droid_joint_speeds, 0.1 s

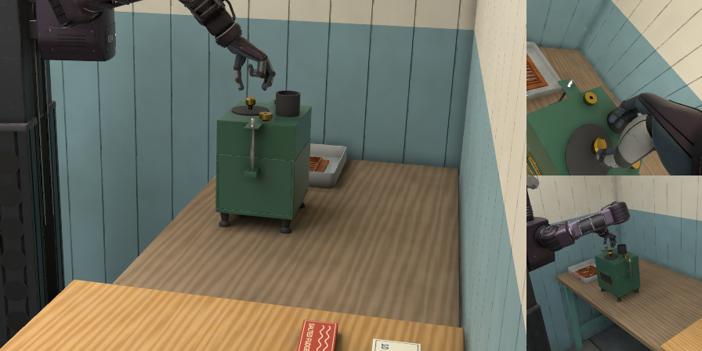R joints 114 46 -122 130 51 -64 91, 467 -115 314, 4 0 -100, 100 9 4, 40, tips 13 13 105, 20 65 105, 5 66 105, -9 34 55, -18 33 50. Torso joints 711. Base. Camera 513 -1968 683, -1 95 -30, 100 2 3

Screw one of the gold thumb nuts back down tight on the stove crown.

[0.25, -0.08, -0.14, -0.25, 0.46, 0.60, -0.86, 0.50, 0.000, 0.000, 0.000, 0.000, 0.000, 0.000, 0.000, 0.000, 0.000, 0.000, 0.000, 0.000, 0.000, 0.000, 0.000, 0.001, 0.000, 0.000, 0.00]
